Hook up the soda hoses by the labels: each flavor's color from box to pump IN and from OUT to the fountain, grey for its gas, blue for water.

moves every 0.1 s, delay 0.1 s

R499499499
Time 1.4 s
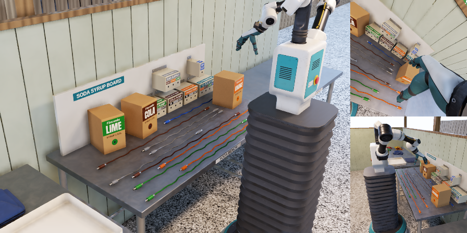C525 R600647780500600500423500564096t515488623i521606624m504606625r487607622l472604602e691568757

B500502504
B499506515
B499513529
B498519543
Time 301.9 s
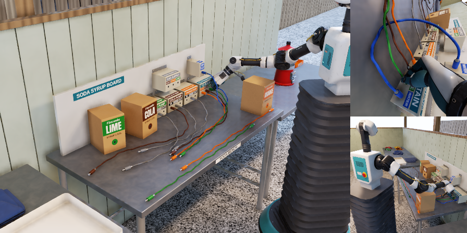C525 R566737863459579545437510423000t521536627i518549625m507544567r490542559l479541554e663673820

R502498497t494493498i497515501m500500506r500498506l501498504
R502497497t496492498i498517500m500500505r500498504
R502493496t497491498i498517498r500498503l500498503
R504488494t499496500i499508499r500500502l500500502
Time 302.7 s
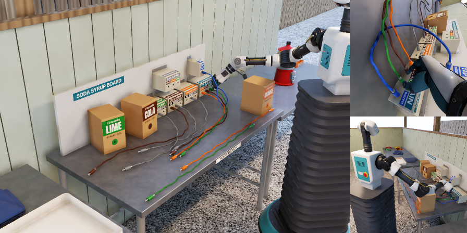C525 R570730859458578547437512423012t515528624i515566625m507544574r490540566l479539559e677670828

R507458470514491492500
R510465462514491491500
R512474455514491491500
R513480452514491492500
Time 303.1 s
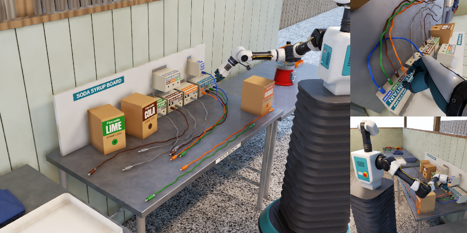C525 R573713846460572557450535421011t515529624i515565625m507544574r490540566l479539559e681666832

R514484451514491492500
R515483450514491492500
R514483451514491492500
R515482452514491492500
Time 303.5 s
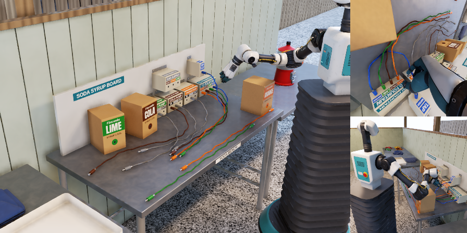C525 R579706826460564566466556424011t515529624i515565625m507544574r490540566l479539559e679680820

R517477462509495494500
R519474474
R513483488
R505494496
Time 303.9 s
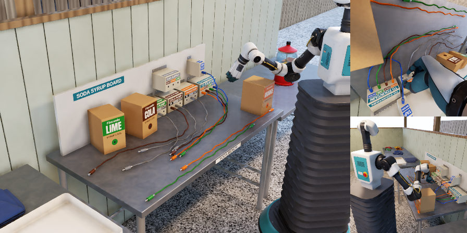C525 R586697812459559570474566429011t515529624i515565625m507544574r490540566l479539559e676688811

hold
hold
hold
R500498498
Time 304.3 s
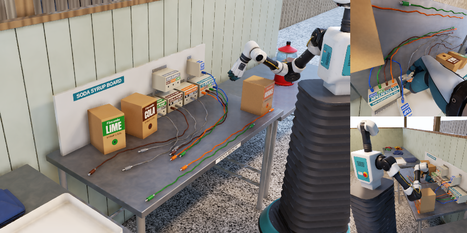C525 R587697812460560569474566429011t515529624i515565625m507544574r490540566l479539559e676688810

B501501501
B506503503
B512506506
B518509509
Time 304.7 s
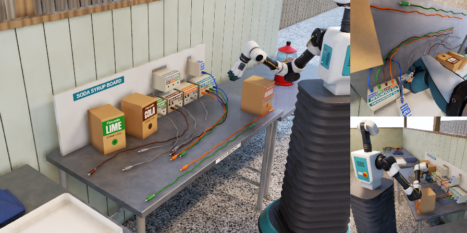C525 R586696811459560569475565429011t515529624i515565625m507544574r490540566l479539559e672688808

B523512512
B529515515
B534518518
B538520520
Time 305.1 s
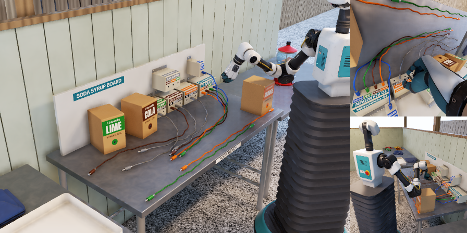C525 R571696799456560567478565428011t515529624i515565625m507544574r490540566l479539559e657688799

B542522522
B545524523
B548525525
B549526526
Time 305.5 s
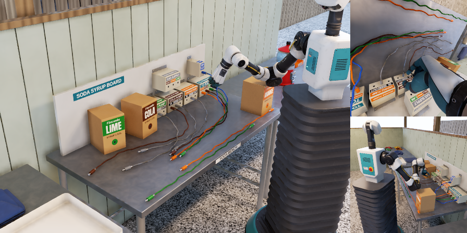C525 R549696777452560564483565426011t515529624i515565625m507544574r490540566l479539559e633688783

B550527526
B550527526
B551527527
B549526526
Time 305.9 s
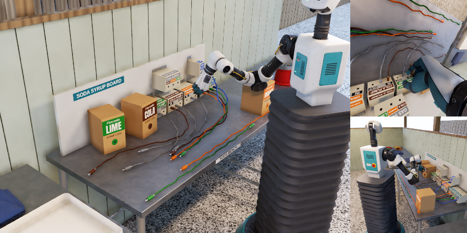C525 R524696750447560560489566425011t515529624i515565625m507544574r490540566l479539559e608688762

B546525524
B544524523
B541522522
B537519519
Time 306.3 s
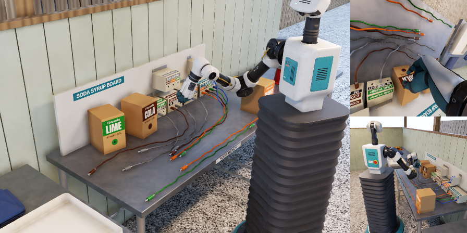C525 R503697723443560556494566425011t515529624i515565625m507544574r490540566l479539559e587688743

B532516516
B527514514
B522512512
B516508509
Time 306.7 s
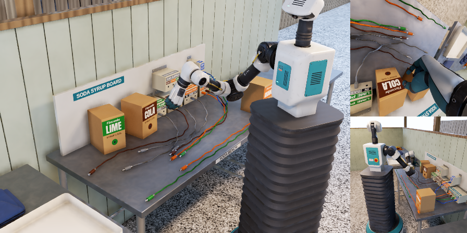C525 R490697705440560554498566425011t515529624i515565625m507544574r490540566l479539559e575688731

B510505505
hold
hold
hold
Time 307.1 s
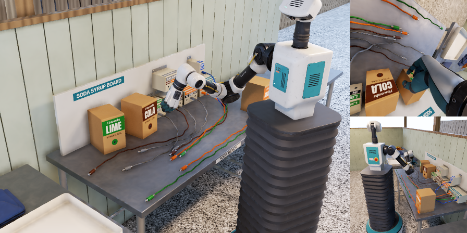C525 R487697700439560553499566425011t515529624i515565625m507544574r490540566l479539559e572688728

hold
hold
hold
R503506492496494498500
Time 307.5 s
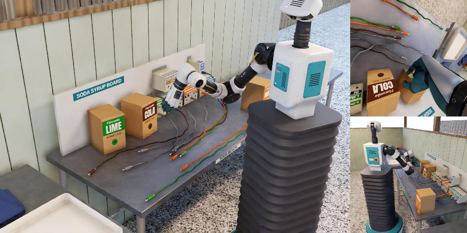C525 R488696701439560553499565424011t515529624i515565625m507544574r490540566l479539559e572688727

R507513487492488497500
R509516485490486496500
R509516484489486496500
R509516483489486495500
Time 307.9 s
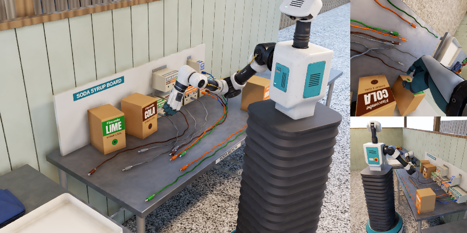C525 R490702695435567536514557419011t515529624i515565625m507544574r490540566l479539559e575681740

R509516483489485495500
R508517483489486495500
R508517484489486496500
R507517485489486496500
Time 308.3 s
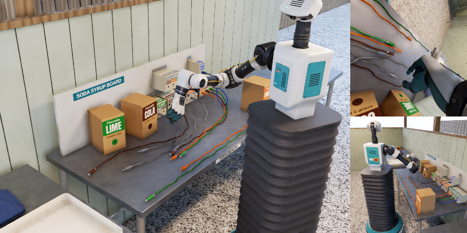C525 R493709688435575514532544416011t515529624i515565625m507544574r490540566l479539559e577675746

R507517485489486496500
R507517485489486495500
R507517484490486495500
R506517484490486496500
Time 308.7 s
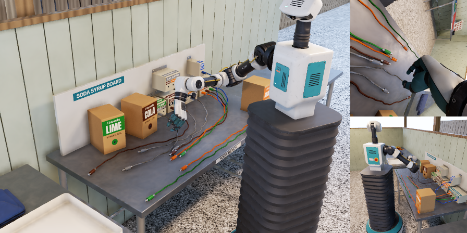C525 R497718681441579486554526420011t515529624i515565625m507544574r490540566l479539559e577675746

R506518485490486496500
R506520487489486496500
R505520488489486496500
R504521490490486496500
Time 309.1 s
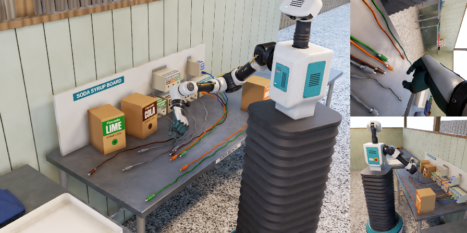C525 R499727674451578462570510430011t515529624i515565625m507544574r490540566l479539559e575682738

R503522491491487496500
R502521493493490497500
R502519495496494498500
R502516497
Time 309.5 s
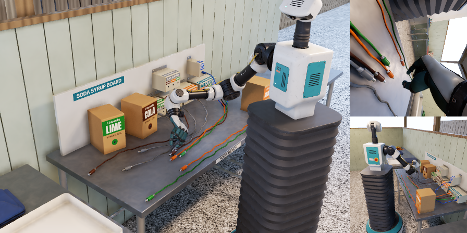C525 R501736670462574445581498442011t515529624i515565625m507544574r490540566l479539559e572687729

R502511499
R501505499
hold
R500499499500500500500
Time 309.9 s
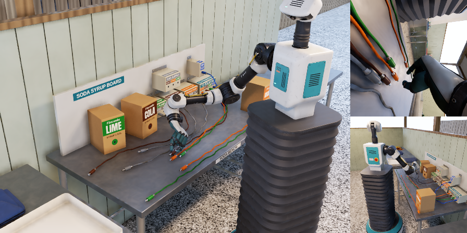C525 R501741669463574444582498443011t515529624i515565625m507544574r490540566l479539559e572688726

hold
hold
R501498500
hold
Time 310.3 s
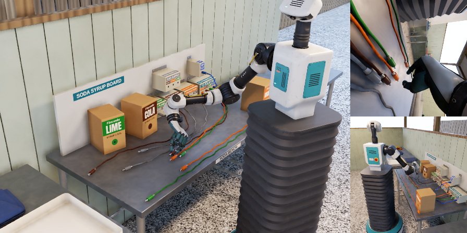C525 R501741669463574444582498443011t515529624i515565625m507544574r490540566l479539559e572688726

R500503498t500499500
R498511496
R497515495500501500500
R498514497
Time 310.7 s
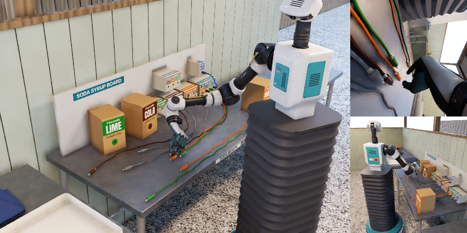C525 R500745668463574444582497442011t515528624i515565625m507544574r490540566l479539559e571690723

R499510498
R500508499
R501506499
R501505499
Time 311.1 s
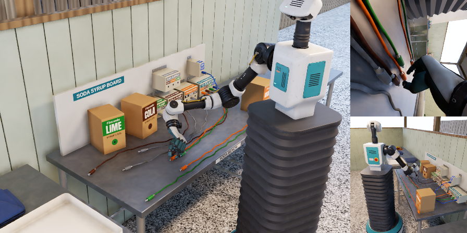C525 R500750668463574444582497442012t515528624i515565625m507544574r490540566l479539559e571691720

R502503500
R503501503
R504500505
R505499506
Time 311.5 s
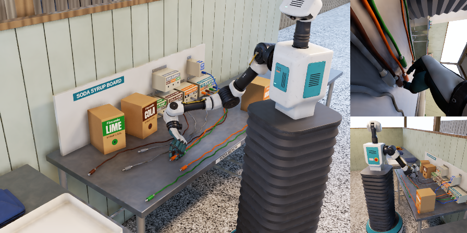C525 R500751669463574444581498442011t515528624i515565625m507544574r490540566l479539559e571691721

R505499504
R503500502
R501501500
hold
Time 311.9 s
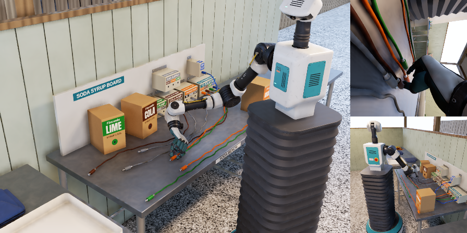C525 R501751671463574444582498442011t514528624i515565625m507544574r490540566l479539559e572691722

hold
Rt501504500i500495500
hold
Rt501504500i500495500
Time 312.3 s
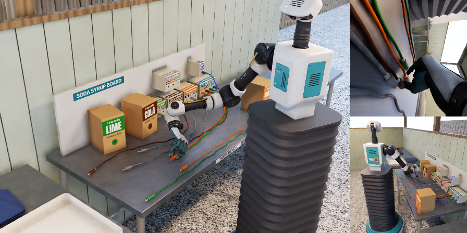C525 R501751670463574444582498442007t514531624i515563626m507544574r490540566l479539559e572691722

Rt501504500i501494500
Ri501494500
Rt501500500i500497499
Rt502510497i502487495m500500499r500500498l500500499
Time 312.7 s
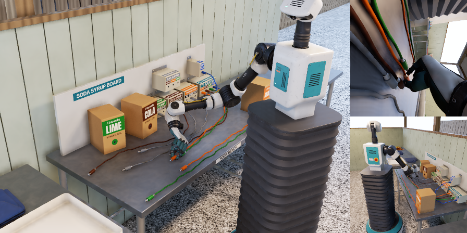C525 R502751670463574444582497442005t514532624i515561627m507544574r490540566l479539559e572691722

Rt503521492i504477490m500500497r500500497l500500497
Rt504529487i506472486
Rt504528488m500500497r500500497l501501497
Ri506472486m500500497r500500497l501501498
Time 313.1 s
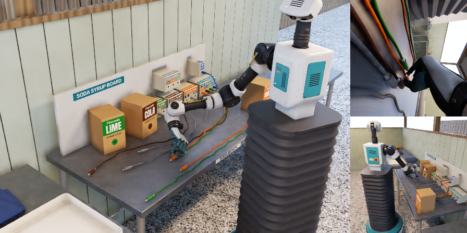C525 R502751670463574444582497442002t514534624i516559625m507544571r490540563l479540556e572691722

Rm500500497l501501498
Rm500500497r500500497l500500498
R500497500
R497481500501502500500m500500497r500500497l500500498
R494464499502505501500t504524490i505475489m500500497l500501498
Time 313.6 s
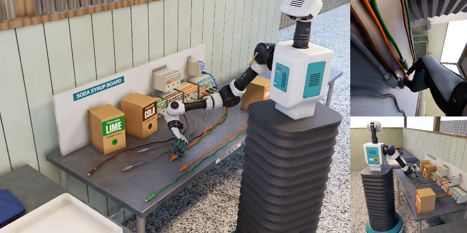C525 R501749671462574445581498441002t514534624i516558625m507544567r491540559l479540553e572690723

R491460498505510502500t502516495i503483494r499501497
R489464497506514502500t502513496i503486495m500500497l500501498
R487466496506516502500t502516494i503482493l500501499
R485468496507517503500t502514496i502485495m500501498r500501499
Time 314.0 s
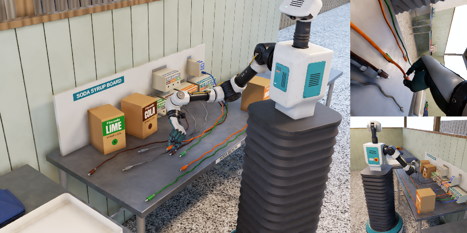C525 R496733671451577459569505428003t514534624i516559626m507544563r490541557l478541551e574686732

R483469495507517503500t502512496i502487495r500502499
R483470496507517503500
R483469496507518503500t502513496
R484471496507517503500
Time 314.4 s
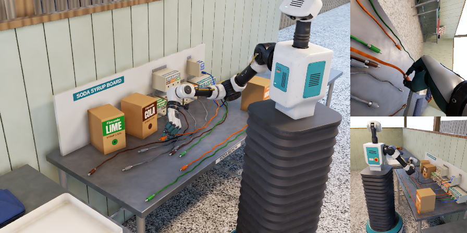C525 R488721670440578482548516414004t514533624i517558625m507545563r490543556l478542551e574687730

R490482497504510502500
hold
R500498500
hold
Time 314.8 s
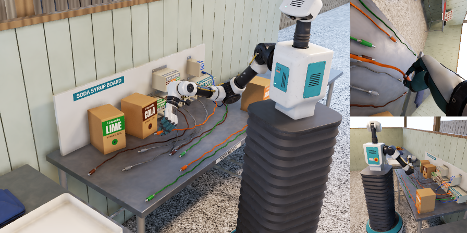C525 R485716670438578490540520410004t514533624i517558625m507545563r490543556l478542551e573688727

hold
hold
R501500498
hold
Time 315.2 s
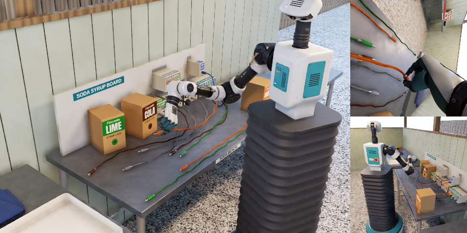C525 R485717670438578490540520410004t514533624i517558625m507545563r490543556l478542551e573688727

R501500499
hold
Rt503514496i501488496
hold
hold
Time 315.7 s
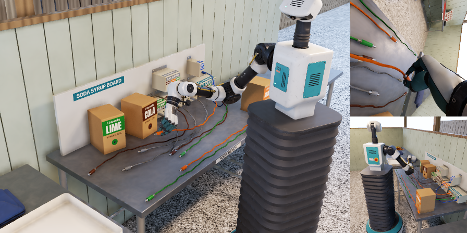C525 R485717670438578490540520410004t514533624i517558625m507545563r490543556l478542551e573689727

B499499498
B495497488
B489493472
B482489457
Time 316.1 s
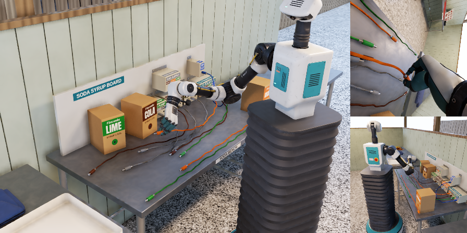C525 R486717674438578491538520409004t515534624i516559626m507545563r490543556l478542551e578688732

R504497503500500500500 B477486445
B473485436
B471484432
B470484430
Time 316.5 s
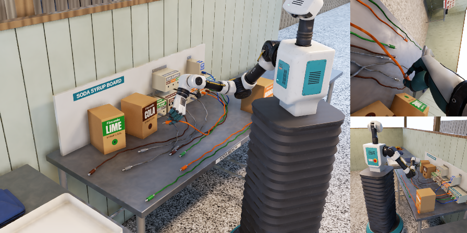C525 R497717704437578500524520405003t516534624i516559626m507545563r490543556l478542551e594688746

B473485436
B477487444
B482489455
B488493470
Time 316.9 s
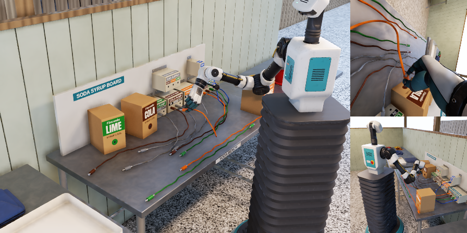C525 R522717742439578514503520402003t516534624i516559626m507545563r490543556l478542551e626689762

R497500498 B494496486
Rt500512496i502486495
hold
hold
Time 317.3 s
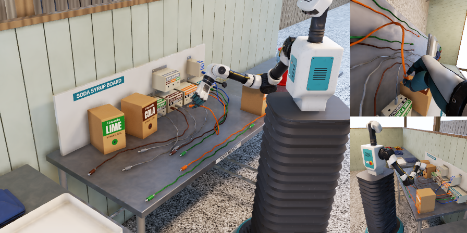C525 R526717748439578516499520402003t516534624i516559626m507545563r490543556l478542551e630689763

hold
hold
R505501519502507500500
R507503537504515501500
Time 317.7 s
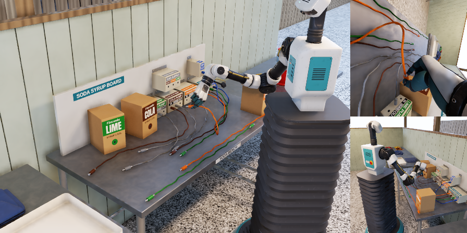C525 R526717748439578516500520402003t516534624i516559626m507545563r490543556l478542551e630689764

R509505546505518501500
R508505546505518501500t499516495i503483494
R508505545505518501500t499513496i503486495
R507505545505517501500
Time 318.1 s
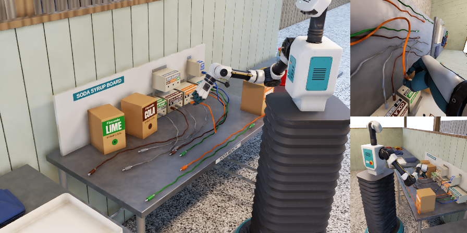C525 R530719767445576535476526406003t516534624i516559626m507545563r490543556l478542551e638681774

R507505545505517501500i502486495
R507505545505518501500
R508505545505518501500t500515495i502483494
R509504546505517500500t501518493i503480492
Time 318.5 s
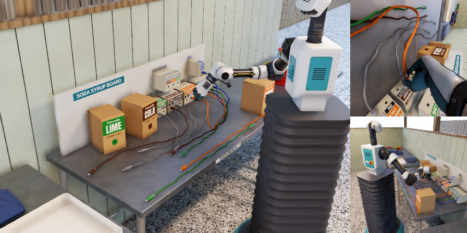C525 R534722790458572555450532420003t515534624i516559626m507545563r490543556l478542551e644674781

R511502545503510500500t501521492i504478491
R514501546t501519493i504480492
R515503546t500512496i502486495
R516507543
